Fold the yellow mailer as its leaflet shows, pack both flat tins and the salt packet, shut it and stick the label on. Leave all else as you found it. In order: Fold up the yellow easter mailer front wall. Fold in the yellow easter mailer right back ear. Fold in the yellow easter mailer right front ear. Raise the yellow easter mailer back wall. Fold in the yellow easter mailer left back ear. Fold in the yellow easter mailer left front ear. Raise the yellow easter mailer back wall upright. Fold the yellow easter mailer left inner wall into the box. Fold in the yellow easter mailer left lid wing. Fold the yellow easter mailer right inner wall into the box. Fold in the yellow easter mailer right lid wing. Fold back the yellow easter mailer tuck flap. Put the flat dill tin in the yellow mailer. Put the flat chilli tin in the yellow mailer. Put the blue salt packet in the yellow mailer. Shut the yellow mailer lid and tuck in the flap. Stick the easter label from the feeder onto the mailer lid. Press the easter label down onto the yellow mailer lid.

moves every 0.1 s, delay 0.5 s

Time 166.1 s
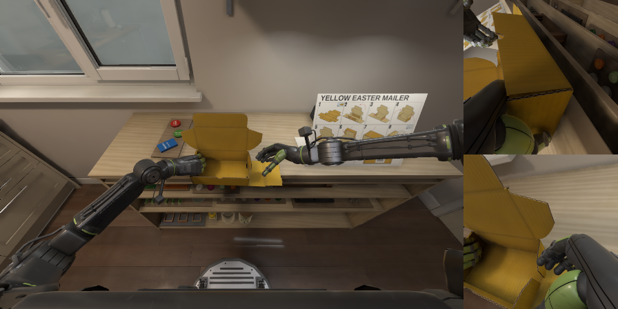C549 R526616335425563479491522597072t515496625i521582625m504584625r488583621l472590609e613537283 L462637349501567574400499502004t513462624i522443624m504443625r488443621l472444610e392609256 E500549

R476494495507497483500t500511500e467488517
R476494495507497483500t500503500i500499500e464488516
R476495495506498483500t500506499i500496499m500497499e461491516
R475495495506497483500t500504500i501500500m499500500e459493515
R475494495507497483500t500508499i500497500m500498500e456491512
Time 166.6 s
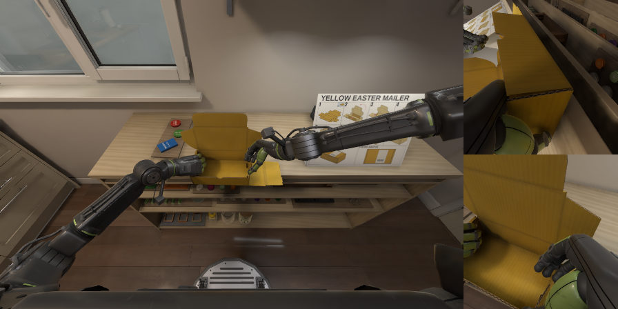C549 R513614333453587487491510599044t515512625i521571626m504571625r488571621l472576609e597526293 L462637348501567574400500502004t513462624i522443624m504443625r488443621l472444610e392609256 E500549

R481496495506498487500t500503500i500502500m500501500e461490507
R491497497503499493500i500501500e479495503
Rm500501500e494499501
hold
hold
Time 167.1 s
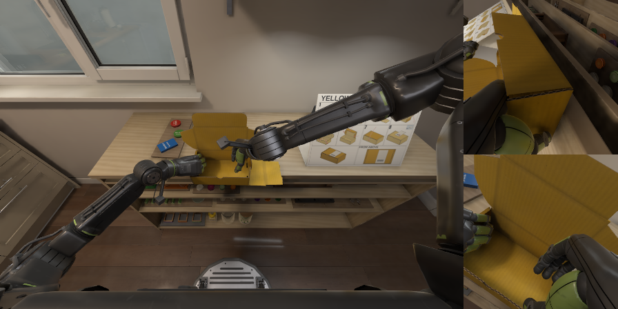C549 R501612331484599497488501599033t515522624i521569625m504570625r488571621l472573609e575521301 L462637348501567574400500502004t513462624i522443624m504443625r488443621l472444610e393609256 E500549

hold
R495514516500500501500
R492529531e496537517
R494539529e498547518
R499540520e502549514
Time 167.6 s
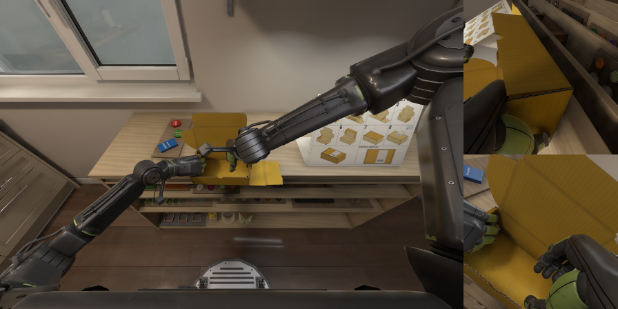C549 R499611331490600499487500599032t515523624i521570625m504570625r488571621l472573609e570519301 L462637348501567574400500502004t513462624i522443624m504443625r488443621l472444610e393609256 E500549

R501535512
R502528507
R501521504
R501516503 Lt504474487i499510496m500510495l500501500
R501512501
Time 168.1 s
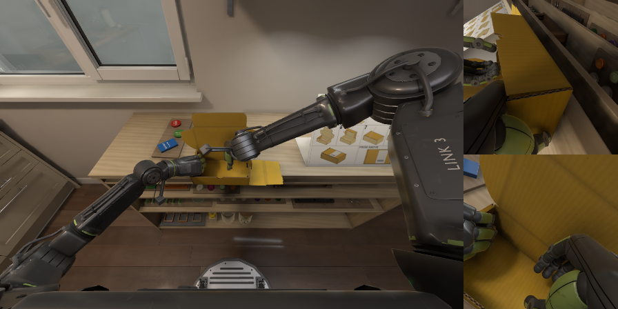C549 R496624341489599498487500599032t515523624i521570625m504570625r488571621l472573609e569531306 L462637348501567574400500502004t513462624i522443624m504443625r488443621l472444610e393609256 E500549

R501510500e501513501
R501509500m499502501e505514500
R501511499499499500500m499503502e505515500
R502512499m499505502e503512500
R502512499t500501500m500505502 Le498497496
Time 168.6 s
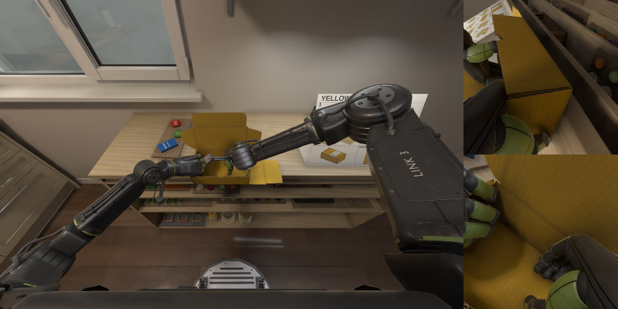C549 R496637344489599499487499599032t515523624i521570625m504569625r488571621l472573609e568547310 L462637348500567574400500501004t513463623i521444624m503444625r488443621l472444610e393610256 E500549

Rm500506502
Rt500501501m500506503
Rt500502501m500507503 L501501498t502479492i499507498m501507497r500501500
Rm500508503 L499495499502501499500t501493498i500502499m501502499l500501500
L498487500502500499500t500501500i500499500m500499500r500499500l500499500
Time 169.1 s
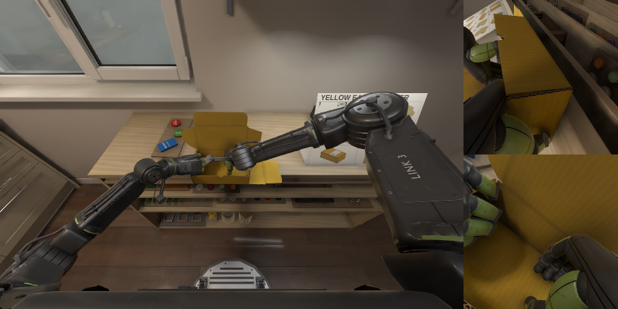C549 R495637346489599500486498599031t515523624i521570625m504568624r488571621l472573609e569549311 L462636349500568573400499500004t513463623i521444624m503444625r488443621l472444610e393609258 E500549

Rm500509503 L497477498500498499500t500503500i500497500m500497500r500497500l500498500
L497471494498496499500t499505500i500496500m499496500r500496500l500496500
Rm500509503 L497469491496495500500t500518500i500485500m500483499r500483499l500482500
L497469489494495500500t501520501i500475500m500482499r501484499l500476499
L492474492491493499500m501484499r501489500l501481499
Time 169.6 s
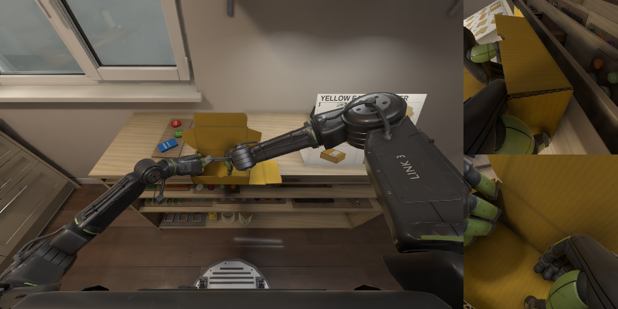C549 R495638345489599500486499599031t515523625i521570625m504568625r488571621l472573609e569549310 L462636349500568573400499500006t514463624i521442624m503442626r487442622l472443610e393609257 E500549

L486480495489490498500i500492500r500492500l501490499
Rm500509503 L480485498488488497500t501503500i500502500m501498500
L477488499487488497500
Rm501510503 L475489501487488497500
L475489502487487497500
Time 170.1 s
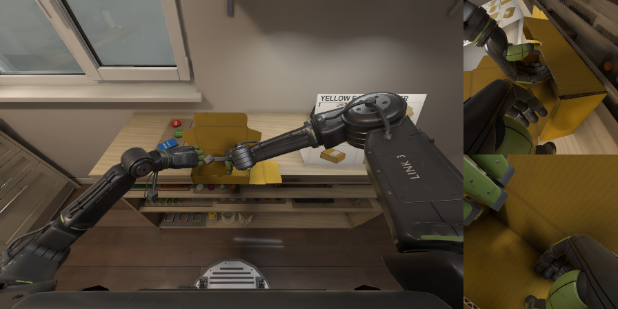C549 R496638346489599499486499599031t515523625i521570625m504569625r488571621l472573609e569549311 L459620344494575566400500491047t514483624i521418625m503423625r488425621l472421610e390605261 E500549

L478491503487487497500
Rm500510503 L482493504487487497500
L485495506488486497500
Rm500510504 L488496508489486497500
Rt500501500m500511504 L489497508489486497500
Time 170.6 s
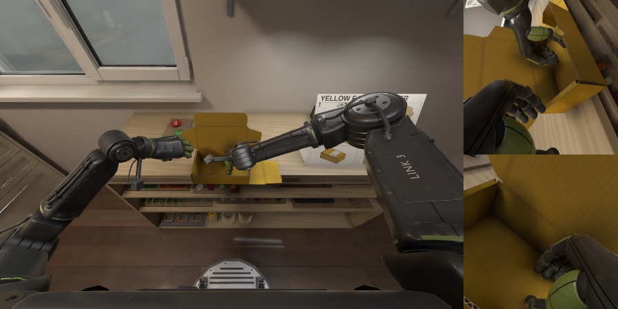C549 R496638345489599499486499599032t515523625i521570625m504570625r488571621l472573609e569549311 L446614342486588545405501468050t515485624i521420625m504420625r488420621l473418609e386599263 E500549

L489498508488486497500
L488498508488486497500
L488497508489486497500
Rm500512504 L489497508489486498500
L489498509489486498500
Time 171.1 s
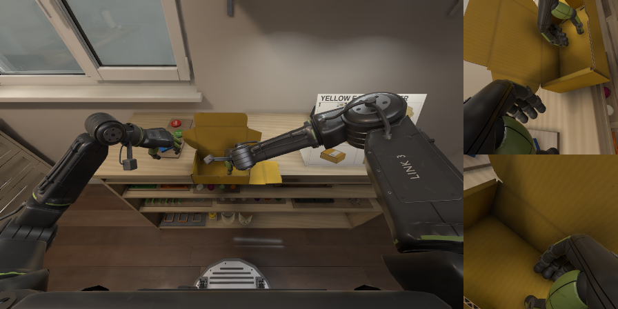C549 R496638345489599499486499599032t515523625i521570625m504569625r488571621l472573609e569549311 L438612344483597520416497445050t515485624i521420625m504420625r487420621l473418609e387595268 E500549

L492499513489486497500
L495500518489486496500
L501503525489486496500
Rm499513504 L505505531489486496500
L507505534489486495500
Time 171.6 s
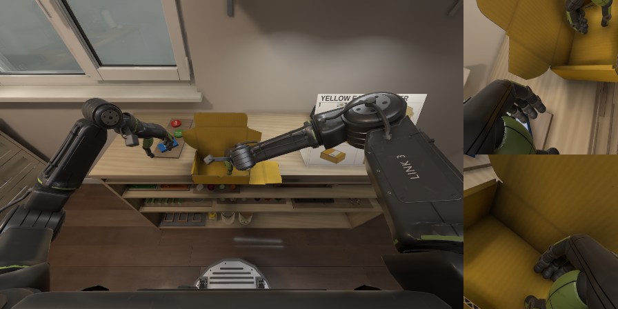C549 R496638345489599500486499599032t515523624i521570625m504569625r488571621l472573609e569550311 L432611347486599497431488429050t515485624i521420625m504420625r487420621l473418609e389593274 E500549

L507505534489486495500
L507506534489486495500
Rm500514504 L507506534490487496500
L507506531491488496500
L506506528492489496500
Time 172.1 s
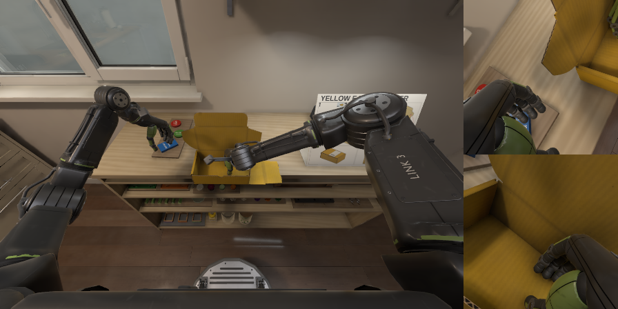C549 R496638345489599500486499599032t515523624i521570625m504570625r488571621l472573609e569549311 L432612360499596471452474416050t515485624i521420625m504420625r487420621l473418609e400589289 E500549

L505504521494491497500
hold
Rm500515504 L500501503
hold
Rt500501499
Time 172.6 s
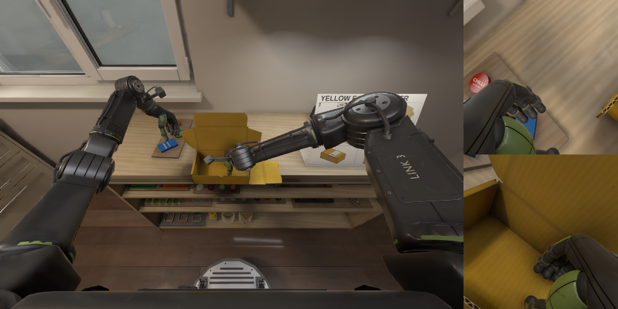C549 R495638345489599500486499599032t515523624i521570625m504569625r488571621l472573609e569549310 L436615375516588455470461413050t515485624i521420625m504420625r487420621l473418609e417576304 E500549

L508502499499499500500
Rm500516504 L524506497497497499500
Rt500502500m500516505 L534509496495496499500
Rt500500501m500511504 L534508496494497499500
Rt500504500i500498500m500503502 L530506497494498499500
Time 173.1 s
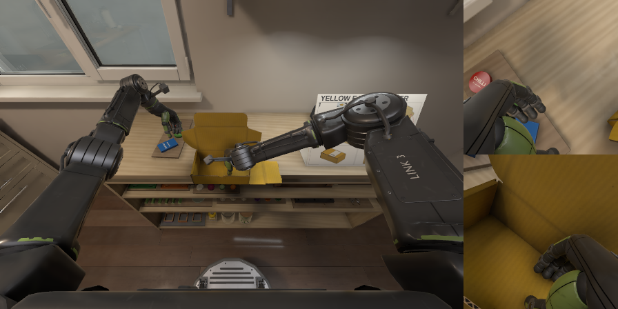C549 R496638345489599500486499599032t515523624i521570625m504570625r488571621l472573609e569549311 L436615378519586453473459413050t515485624i521420625m504420625r487420621l473418609e420573306 E500549

Rt501508499i500495499m500499500 L527505497495498499500
L521504494495499499500
Ri500498499 L510501486496499498500
Rt500507499 L502499481497499497500
Rt500506499 L500499479496500495500
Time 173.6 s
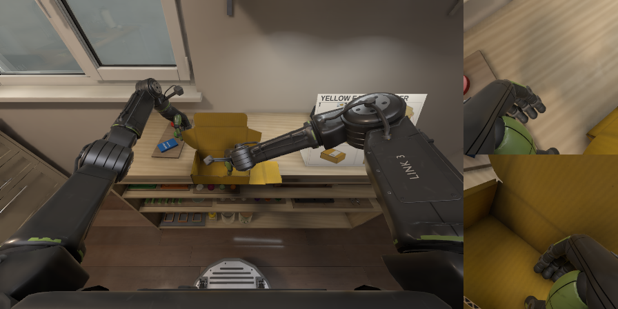C549 R495638345489599500486498599032t515523624i521570625m504569625r488571621l472573609e569550310 L451619376523582447477452415050t515485624i521420625m504420625r487420621l473418609e427576307 E500549

L505499480494502493500
L510498482494505493500t500504500
L515495485496508494500
Ri500501501 L519493487500511496500t503508501
Rt501505500 L517493490502510497500t504508501
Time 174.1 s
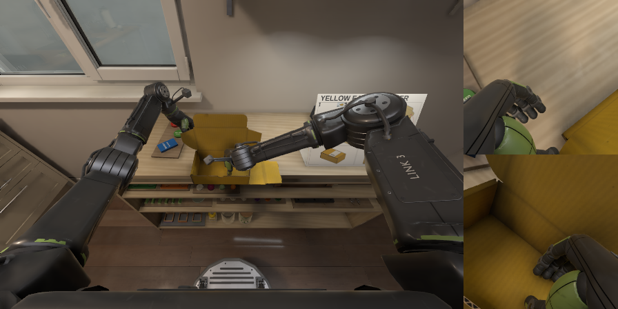C549 R495638345489599500486499599029t515523624i521566624m504569624r488571621l472573609e569550310 L457620369527578443476448418048t515484624i521420625m504420625r487420621l473418609e426581305 E500549

Rm500502501 L510495495t505507501
hold
Rt501503500i500501500 L502499500500500500500t506502500
hold
Rt501502500m500503501 L501500500t506500500
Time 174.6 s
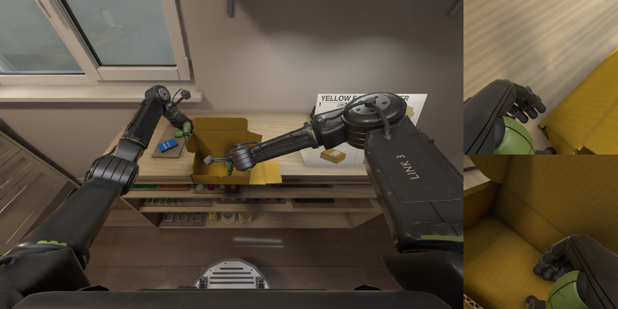C549 R495638345489599500486499599029t515523623i521567625m504567624r488571621l472573609e569550310 L464617360525572435459447426050t512486624i521420625m504420625r487420621l473418609e426586303 E500549

Ri500501500
Lt505499500
hold
Rt501504500i500499500m500502501 L501499500t501495500i500505500m500505500r500505500l500504500
L502497500502496500500t499495500
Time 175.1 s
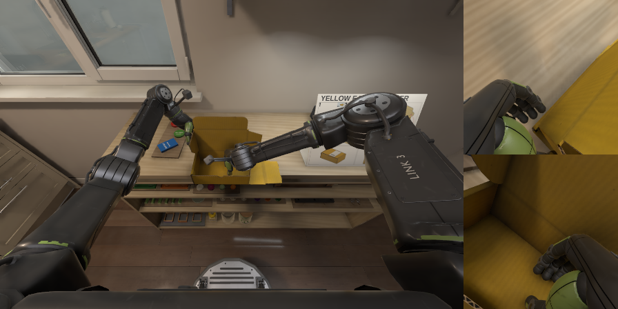C549 R495638345489599500486499599030t515523623i521568625m504567624r488571621l472573609e569550310 L464617360525572435458447426053t515489624i521420625m504420625r487420621l473418609e426586303 E500549

Rt501505500 L504496499505493499500t499495500r500505500l500504500
L505495498507492499500t500495500i500504500m500505500r500505500l500504500
Rt501504500 L505495498507491499500i500504500r500505500l500504500
L504495498506491498500t502495500m500505500r500505500l500504500
Rt501503500i500501500 L505496498506492498500t503495500i500504500m500505500r500505500l500504500
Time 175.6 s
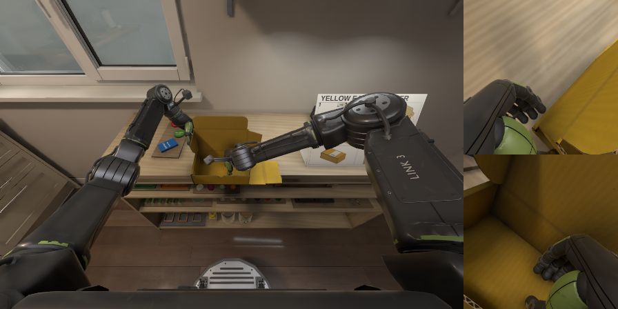C549 R495638345489599500486499599030t515523623i521568625m504567624r488571621l472573609e569550310 L465616360526572436459448425047t515486624i521424625m504424625r487423621l473421609e425587302 E500549

Rm500503501 L505496499507494498500t503495500i500504500r500505500l500504500
Rt501502500 L505497500508495498500t503500500m500505500r500505500l500505500
L505497501508496498500i500504500m500505500r500505500l500505500
Rt501503500m500502501 L505497501508497499500i500503500r500505500l500505500
Rt501505500i500499500 L505497501508497499500i500504500m500505500r500505500l500505500
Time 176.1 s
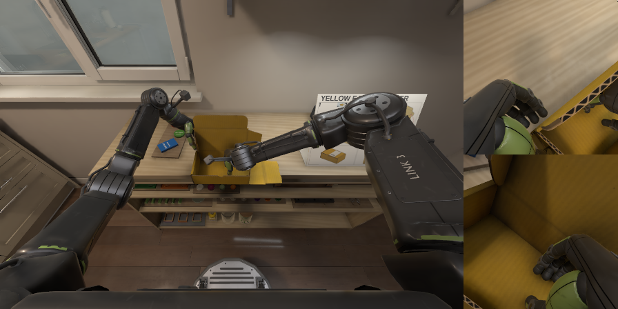C549 R496638345489599499486499599029t515523624i521568625m504567624r488571621l472573609e569550310 L467614359537578450470459414036t512481624i521429625m504431625r488431621l473426609e420595296 E500549

Rt501506500i500498500 L505497501508496498500i500504500m500505500r500505500l500505500
L503498501507496497500m500505500r500505500l500505500
L502498501506496496500i500504500m500505500r500505500l500505500
Rt501504500 L502499501505495495500i500504500m500500499r500505500l500505500
Rt501503500i500501500 L501499500505495495500m500499500r500505500l500505500
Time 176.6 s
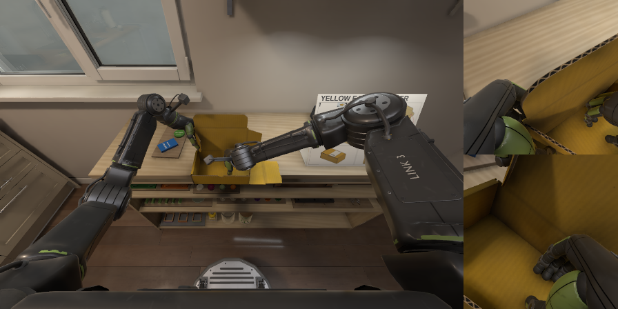C549 R496638345489599499486499599030t515523623i521569625m504567624r488571621l472573609e569550310 L469613360542583464475472407031t512482624i521434625m504437625r488437622l473433609e418600292 E500549

Rt501502500i500502500 L501499500504497496500i500504500r500505500l500505500
Rm500503501 L501499500503498498500i500504500r500500499l500505500
L501499501502498499500i500504500r500500499l500504500
Rm500503501 Lt502495500i499500500m500501500r500500499l499500500
Rt501504500i500499500m500502501 Lt503489499i499502499m500502499l500499500
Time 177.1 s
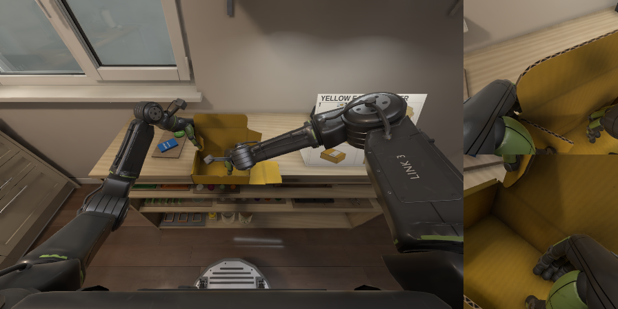C549 R496638345489599499486499599029t515523624i521567625m504567624r488571621l472573609e569549310 L470612361551583479482486403026t513482624i521440625m504441625r487445622l473441609e416606286 E500549

Rt501505500 Lt503483498i499505498m500503499
L501500500t503483497i500507497m500503498r501502499
L501500500t501488498i500508497r501503499
Lt500490498i500511497m500504499l500502500
Rt501504500 Lt499497500i500507499m500503501r500501500
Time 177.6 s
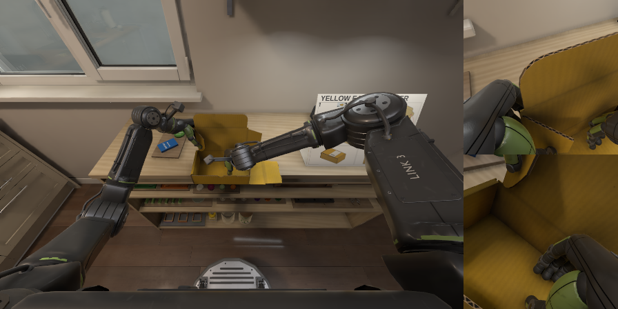C549 R496638345489599499486499599030t515523623i521568625m504567624r488571621l472573609e569550310 L470612361554583483484490402024t513481624i521442625m504441625r487446621l472445609e416607284 E500549

Lt499497500r500501500l500503500
Lt499498500i499505499m500502501r500499501l500503500
Rt501503500 Lt499499500m500501500
Lt499497499i499506498
Ri500501500 Lt499496499m500501499r500501500
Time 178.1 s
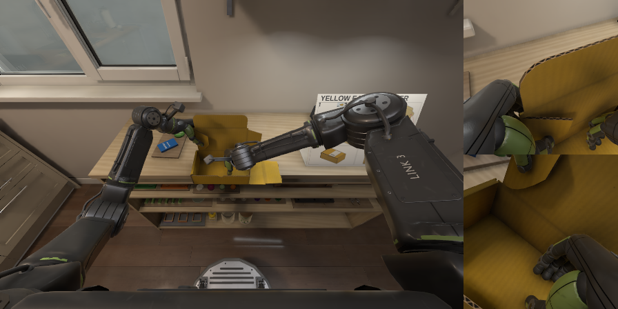C549 R495638345489599499486499599029t515523624i521568625m504567624r488571621l472573609e569550310 L471612361554583483484490402008t515469623i521446625m504445623r488448621l473446610e416608284 E500549

Lt499494498i500507497m500502499
hold
Lt499493498i500509497m500504499l500502500
Rt501504500i500499500 Lt499493499
Lt499492498i499509497r500501500
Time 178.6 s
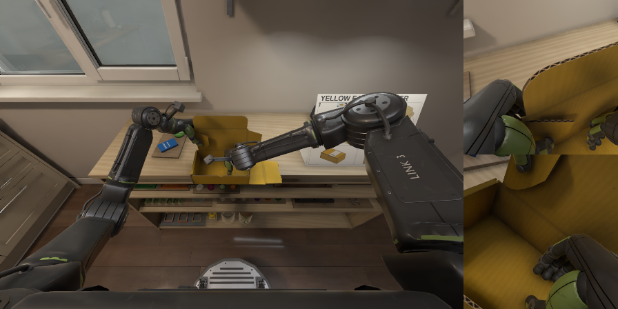C549 R495638345489599499486499599029t515523623i521568625m504567624r488571621l472573609e569550310 L471612361554583483484490402008t514470624i520447625m504447625r488447622l473449610e416608284 E500549

Lt499491498
R500500500 Li499508497m501503499
Lt499490498i499510497m501504499r500501499
R500500500 Lt499490497i499510496
Rt500502500 Lt499489497
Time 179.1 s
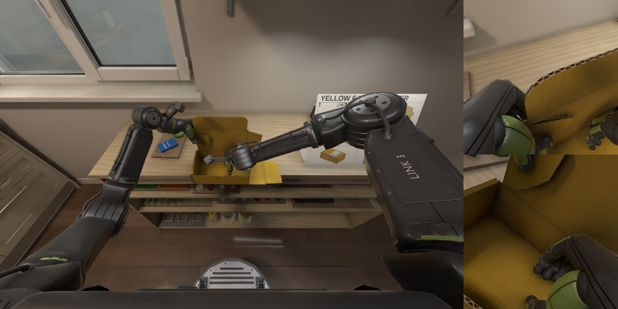C549 R495638345489599499486499599029t515523623i521568625m505567624r488571621l472573609e569550310 L471612361554583483484490402003t514468623i521449625m504449624r488448621l473451610e416608284 E500549

hold
R501499499500500500500
hold
R500499499
hold
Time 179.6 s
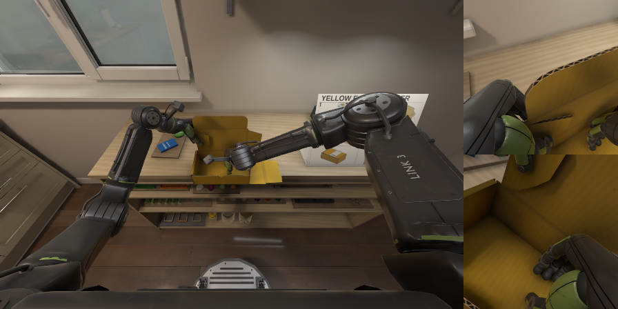C549 R495638345489599499486499599026t516527623i521567625m504567624r488571621l472573609e569549309 L471612361554583483484490402002t513468624i520450625m505450625r488450620l473451610e416607283 E500549

L501500499499501500500t499491497i500507497m500502499
Rt500498500i500502500m500502501r500501500l500501500 L501500499498502502500t500497499i500502499m500501500
Rt499494501i500504500m500505501r500502500l500502500 L501501498496504504500t500501500i500499500m500499500r500499500l500499500
R501499499t499492501i500506500m500506501r500503500l500503500 L501501498494505505500t500503500i500497500m500497500r500496500l500496500
L501501498494505505500t500505500i499494500m500494500r500494500l499495500
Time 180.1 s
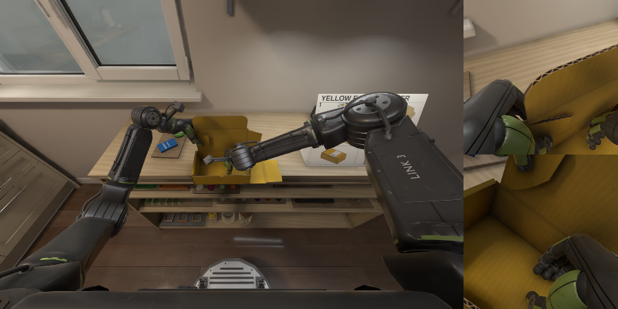C549 R495638345489599499486499599024t516528623i521567625m504568624r488571621l472573609e569549309 L471612360554583483484490402002t513468624i520450625m505451624r488450620l473451610e416607283 E500549

Rt500495500m499506501 L500501498494504504500t501516500i499483499m500479500r500480501l500474500
Rm499505501r500501500l500501500 L499501498492504503500t501523499i500470498m500472500r500475501l500471500
L498501498491504503500t502523498i501474498m500481499
Rm500503501 L497501499491504503500t501513499i502487500m500488500r500489500
L497502498491504503500t501500500i501499501m500497500r500495500l500496499
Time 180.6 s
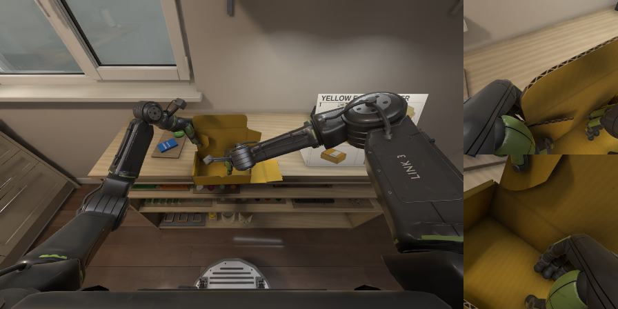C549 R496638344489599499486499599035t515522624i521573625m504571625r488574621l472576609e569549309 L470612360547584473479481404012t513473624i520445626m505447625r488447620l473448609e417604287 E500549

L496502498491504502500t500495502i501503502
L494502500493505502500t500495501
L493502502495505501500
L492502502496505500500t500497500i500501500
Rm500500501 L493501501496504500500t500495500
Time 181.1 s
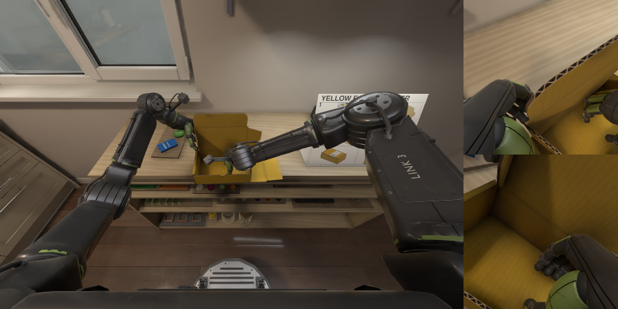C549 R495637344489599499486499599040t515519624i521574625m504575625r488574622l473576609e569549309 L468614359541581458474466410062t515497623i521418624m504422625r488422621l473419609e418599291 E500549

L495500500497503500500t500495500
L496499500t500496500
L489494500500501500500
Rm501500500 L479487501
Rt500501500 L474484502
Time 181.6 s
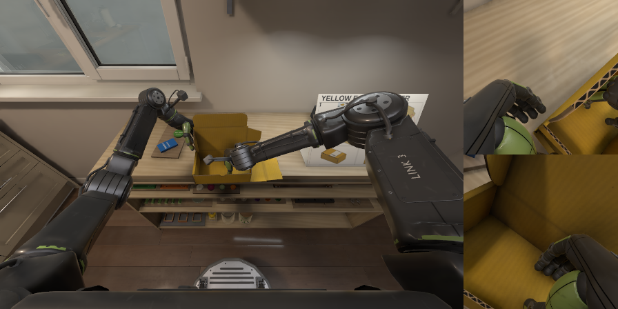C549 R495637344489599500486499599040t515519624i521574625m504575625r488574622l473576609e569549309 L464615359535576445467456417055t515491624i521421626m504421625r488420621l473418609e420594296 E500549

R501499499 L474484499
R501493498 L474479486e478493494
R502484497m499500500 L475475472501500501500e464495484
R502472494 L482478466504500502500e459496477
R502463489 L491484468507499502500e462498474
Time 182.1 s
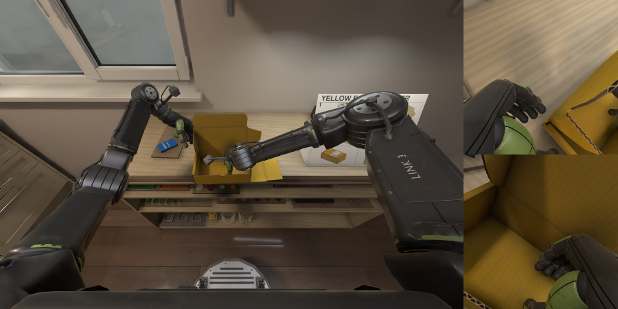C549 R495637344489599500486499599040t515519624i521574625m504574625r488574622l473576609e569549309 L456611360534575443465454419050t515486624i521421626m504421625r488420621l473418609e417589297 E500549

R503458483500501500500 L502493471512499503500e470504474
R504459478 L510499475515499504500
R509465475500498501500 L513501476517499504500
R516473476501495502500 L513501476517499505500
R526484485503491503500e537490483 L514501476517499505500
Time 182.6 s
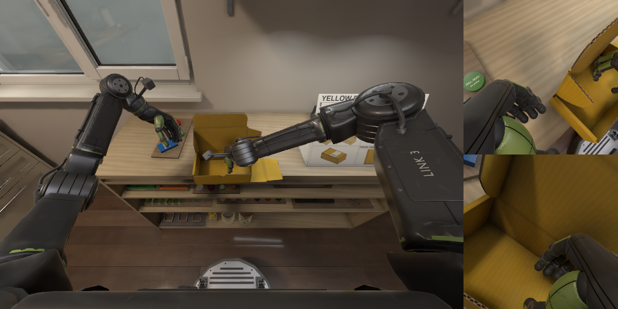C549 R496627342489599499486499599039t515520624i521574625m504574625r488574622l473576609e572541308 L445601348533579448466458416050t515486624i521421626m504421625r488420621l473418609e400587288 E500549

R534493494505487504500e548498478 L514502476518499504500
R538497499505484505500 L513503476518499504500
R538498500505484505500 L512502477516499504500
R538498500505484505500e551516465 L508500485509500503500
R535497500505485504500e546520464 L503499494503500501500
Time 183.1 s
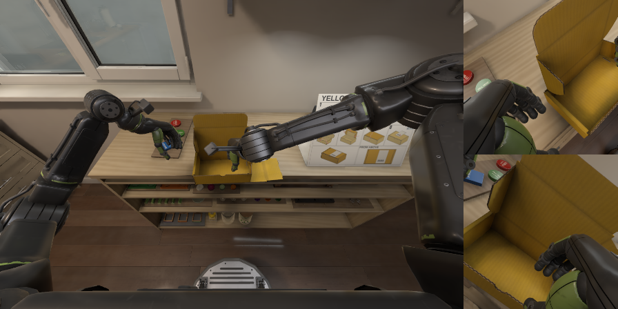C549 R501611332487599501482497598039t515520624i521574625m504574625r488574622l473576609e580532303 L449602338527592472470481406050t515486624i521421626m504421625r488420621l473418609e391591276 E500549

R522498500504491503500e527513476
L500500500
hold
hold
R500499499
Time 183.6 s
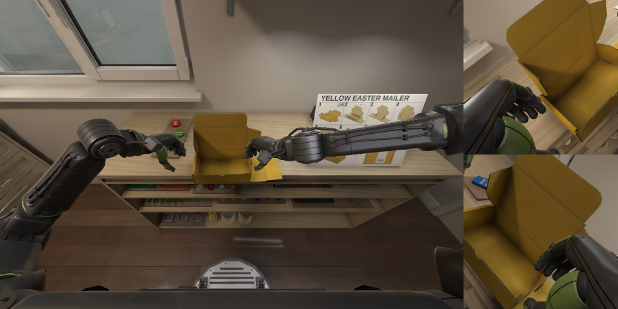C549 R522609332477597505453484587039t515520624i521574625m504574625r488574622l473576609e612538284 L454604329521598498472504404050t515486624i521421626m504421625r488420621l473418609e385595265 E500549

hold
R502499499
R502500499 L501499498
hold
hold
